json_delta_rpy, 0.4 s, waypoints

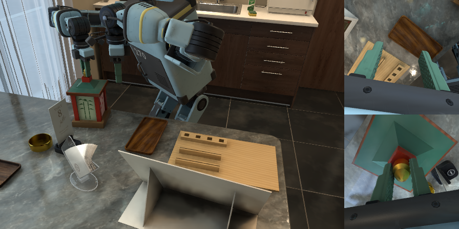R 384 -73 253, 0 0 -100, -8 100 0, 25. L 381 237 356, 1 0 -100, -47 -88 0, 56. Base. Camera 808 1086 783, -53 -66 -53, -79 61 3

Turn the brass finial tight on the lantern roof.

{"right": {"position": {"x": 0.2, "y": 0.0, "z": 0.0}, "rotation": {"roll": -0.6, "pitch": -0.2, "yaw": -48.1}, "grip": 0.15}, "left": {"position": {"x": -0.1, "y": -0.1, "z": -0.7}}}
